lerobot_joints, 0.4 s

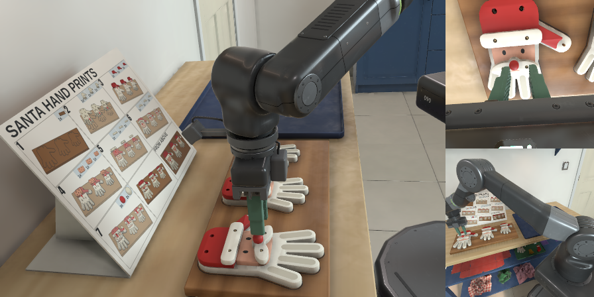R joints -30 69 40 0 71 54, 707 301 85, 0 0 -100, -41 -91 0, 27. Torso joints 455. Base. Camera 837 840 497, -14 -88 -46, -97 21 -10
{"j1.pos": -30.2, "j2.pos": 69.1, "j3.pos": 40.0, "j4.pos": -0.2, "j5.pos": 70.8, "j6.pos": 54.2, "grip.pos": 25, "t1.pos": 455.4, "forward.pos": 0.0, "left.pos": 0.0, "turn_left.pos": 0.0}

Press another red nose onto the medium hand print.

{"j1.pos": -26.1, "j2.pos": 59.6, "j3.pos": 59.2, "j4.pos": -0.2, "j5.pos": 61.1, "j6.pos": 50.1, "grip.pos": 22, "t1.pos": 455.3, "forward.pos": 0.0, "left.pos": -0.3, "turn_left.pos": 0.0}
